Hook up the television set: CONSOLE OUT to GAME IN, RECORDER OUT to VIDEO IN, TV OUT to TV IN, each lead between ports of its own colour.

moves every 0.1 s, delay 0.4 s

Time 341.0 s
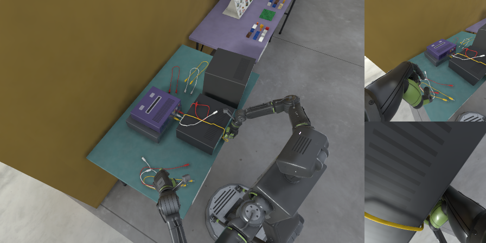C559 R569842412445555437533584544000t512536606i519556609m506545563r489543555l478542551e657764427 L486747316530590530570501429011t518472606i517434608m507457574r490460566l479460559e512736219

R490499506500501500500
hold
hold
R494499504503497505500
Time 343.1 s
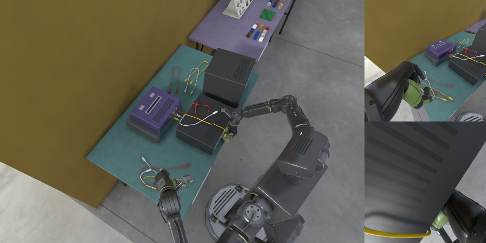C559 R569842412446556438542582538000t509537605i519556609m506545563r489543555l478542551e654764427 L487747316530590530570501429011t518472606i517434608m507457574r490460566l479460559e512736219

R491498505497504495500e486498502
R489498506497504495500e484498502
R488498507498503497500
R488498507500502499500
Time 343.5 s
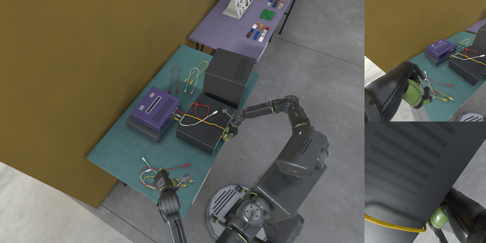C559 R569842412445555437535583543000t511536605i519555608m506545563r489543555l478542551e656764427 L486747317530590530570501429011t518472606i517434608m507457574r490460566l479460559e512736219

hold
hold
hold
R496499502t509516492i503484489m500500501r500500501l500500501
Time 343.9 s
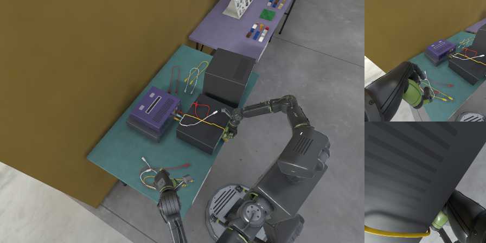C559 R568842412446556437543582537000t509536605i519555608m506545563r489543555l478542551e653764428 L487747316530590530570501429011t518472606i517434608m507457574r490460566l479460559e512736219

R502500499t509507498i501494495m500499505r500499502l500500503
R502500498t506497501i499506499m500498508r501498506l501499505
R501500499t506493503i499510500m500500506r501498509l501498504
Rt506492503i499510500m500501504l501499503
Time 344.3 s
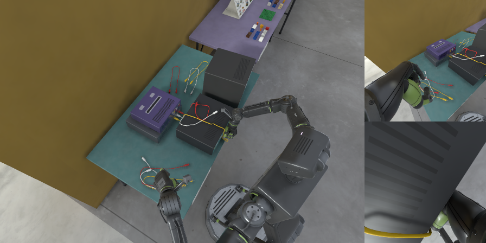C559 R568842412446557438543582537000t508537605i519555608m506545563r489543555l478542551e652764428 L487747316530590530570501429011t518472606i517434608m507457574r490460566l479460559e512736219

R501500500t507492503i499506500m500500502
R501499500501498502500t507495501i500501500m500499504r500500502l500500502
R501499499503497504500t506497499i500499500
R502498499504496506500m500500502l500500502
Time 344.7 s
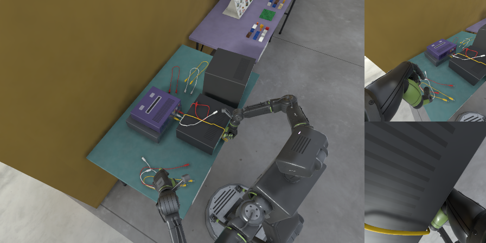C559 R569843412446557438543582538009t514531607i518564608m506544571r490541564l478540556e654764428 L486747317530590530570500429011t518472606i517434608m507457574r490460566l479460559e512736218

R503498498504496508500
R504499498503497507500l501499502
R504499499503497506500t501500500
Rt500501500
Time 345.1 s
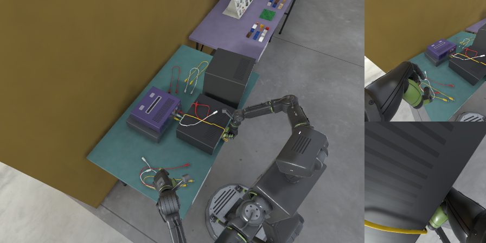C559 R569843411445556438538583541013t519527607i518566608m506543574r490541566l478540558e655764427 L486747317530590530570500429011t518472606i517434608m507457574r490460566l479460559e512736219

Rt499501500
hold
Rt498500500
Rt498504500i500495500
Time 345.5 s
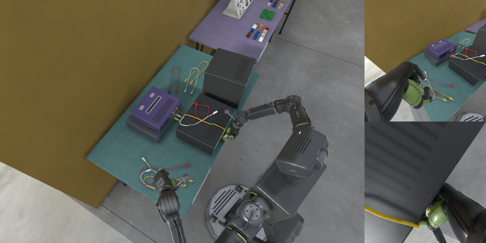C559 R570842411443554438528584547013t520527606i518565608m506543574r490540566l479539560e660764427 L486747317530590530570500429011t518472606i517434608m507457574r490460566l479460559e512736219

hold
R500499499t499504500i500495500
Rt500503500i501495500
Ri501495500
Rt500499500i501495500
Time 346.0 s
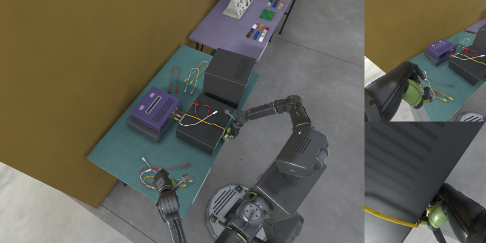C559 R570842411443554438528584547009t518530606i518563608m506543574r490540566l479539560e660764427 L486747317530590530570500429011t518472606i517434608m507457574r490460566l479460559e512736219

Rt500501499i500497498
Rt501510495i502490494m500500497r500500497l500500498
R501499500500500501500t502517492i503485490l500500497
Rt502518490i503484489m500500497r500500497
